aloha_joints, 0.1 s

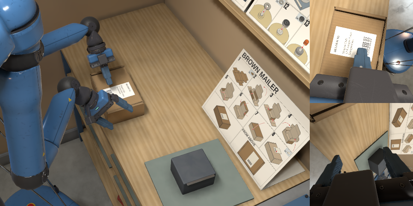R joints -25 -25 123 -42 -85 -27, 361 -249 137, 45 -52 -72, 60 -42 68, 94. L joints -22 22 72 35 -94 -96, 487 -87 117, -22 -53 -82, -87 48 -8, 0. Torso joints 831. Base. Camera -300 -894 1255, 53 39 -75, 60 -80 1
[-0.383, 0.385, 1.262, 0.612, -1.633, -1.671, 0.00, -0.439, -0.441, 2.152, -0.734, -1.485, -0.474, 1.00, 0.831, 0.000, 0.000, 0.000]

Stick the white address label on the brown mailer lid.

[-0.301, 0.413, 1.235, 0.607, -1.622, -1.695, 0.43, -0.367, -0.456, 2.183, -0.719, -1.450, -0.538, 1.00, 0.831, 0.000, 0.000, 0.000]
